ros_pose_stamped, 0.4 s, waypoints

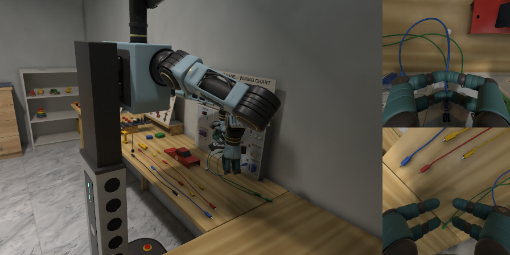R 300 -273 112, 1 0 -100, 59 81 1, 18, tips 19 -17 109, 19 17 109, -19 17 109, -19 -17 109. L 471 -50 122, 2 0 -100, 1 100 0, 0, tips 19 4 108, 19 -6 109, -19 -7 107, -19 7 107. Base. Camera -366 -887 593, 57 76 -31, 81 -59 5
right_pose: {position: {x: 0.3005, y: -0.2733, z: 0.1122}, orientation: {x: 0.308, y: 0.951, z: 0.003, w: 0.002}}
right_gripper: {position: 0.0180}
right_thumb: {thumb_x: 0.0186, thumb_y: -0.0172, thumb_z: 0.1088}
right_index: {index_x: 0.0186, index_y: 0.0169, index_z: 0.1087}
right_middle: {middle_x: -0.0186, middle_y: 0.0174, middle_z: 0.1091}
right_ring: {ring_x: -0.0186, ring_y: -0.0172, ring_z: 0.1089}
left_pose: {position: {x: 0.4706, y: -0.0500, z: 0.1218}, orientation: {x: 0.007, y: 1.000, z: 0.000, w: 0.008}}
left_gripper: {position: 0.0000}
left_thumb: {thumb_x: 0.0186, thumb_y: 0.0044, thumb_z: 0.1084}
left_index: {index_x: 0.0186, index_y: -0.0064, index_z: 0.1089}
left_middle: {middle_x: -0.0186, middle_y: -0.0067, middle_z: 0.1069}
left_ring: {ring_x: -0.0186, ring_y: 0.0069, ring_z: 0.1072}
base: {forward: 0.0000, left: 0.0000, turn_left: 0.000}

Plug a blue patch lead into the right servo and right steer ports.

right_pose: {position: {x: 0.2308, y: -0.2786, z: 0.0892}, orientation: {x: 0.522, y: 0.853, z: 0.003, w: -0.020}}
right_gripper: {position: 0.0179}
right_thumb: {thumb_x: 0.0186, thumb_y: -0.0171, thumb_z: 0.1088}
right_index: {index_x: 0.0186, index_y: 0.0169, index_z: 0.1088}
right_middle: {middle_x: -0.0186, middle_y: 0.0178, middle_z: 0.1091}
right_ring: {ring_x: -0.0186, ring_y: -0.0176, ring_z: 0.1091}
left_pose: {position: {x: 0.4688, y: -0.0501, z: 0.1289}, orientation: {x: 0.007, y: 1.000, z: 0.001, w: 0.007}}
left_gripper: {position: 0.0172}
left_thumb: {thumb_x: 0.0186, thumb_y: 0.0182, thumb_z: 0.1091}
left_index: {index_x: 0.0186, index_y: -0.0183, index_z: 0.1085}
left_middle: {middle_x: -0.0186, middle_y: -0.0178, middle_z: 0.1089}
left_ring: {ring_x: -0.0186, ring_y: 0.0182, ring_z: 0.1091}
base: {forward: 0.0000, left: 0.0003, turn_left: 0.000}
